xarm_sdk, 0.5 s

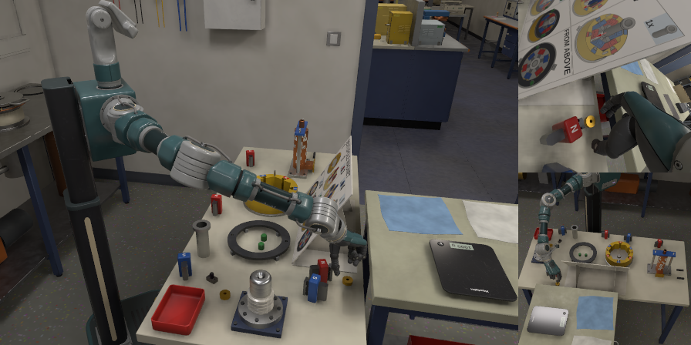R 490 -667 875, 1 -15 -99, 98 22 -2, 52, tips 15 13 124, 24 80 126, 6 80 126, -10 41 66, -22 39 59. Base. Camera -124 -1311 1601, 42 78 -46, 88 -47 0
arm.set_servo_cartesian([489.6, -666.7, 875.3, -178.9, 8.8, 102.7])
arm.set_gripper_position(458)
arm.move_thumb(14.8, 13.5, 124.5)
arm.move_index(23.9, 80.1, 125.7)
arm.move_middle(6.2, 80.3, 125.6)
arm.move_ring(-9.9, 40.6, 65.9)
arm.move_little(-21.6, 39.5, 59.2)
base.move(0.0, 0.0, 0.0)

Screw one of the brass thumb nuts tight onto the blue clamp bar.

arm.set_servo_cartesian([501.2, -660.8, 856.1, -178.8, 9.1, 103.1])
arm.set_gripper_position(459)
arm.move_thumb(14.7, 13.8, 124.5)
arm.move_index(23.9, 80.0, 125.7)
arm.move_ring(-10.0, 40.7, 65.5)
arm.move_little(-21.6, 39.8, 58.5)
base.move(0.0, 0.1, 0.0)
